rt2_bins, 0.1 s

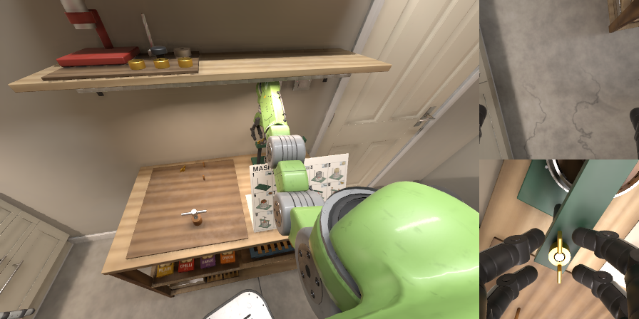R 627 -443 1068, 0 0 -100, -98 -20 0, 21, tips 18 -19 146, 18 19 147, -18 19 147, -18 -28 147. L 421 539 957, 27 6 -96, -49 -85 -19, 126, tips 18 74 147, 18 -74 147, -18 -74 147, -18 74 147. Base. Head -28 44. Camera 106 -39 1558, 63 -34 -70, -47 -88 0

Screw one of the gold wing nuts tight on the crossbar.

0 128 129 127 128 128 124 226 128 129 128 128 126 128 128 126 128 128 131 128 128 128 128 128 128 128 0 128 128 128 128 128 128 128 128 128 128 128 128 128 128 128 128 128
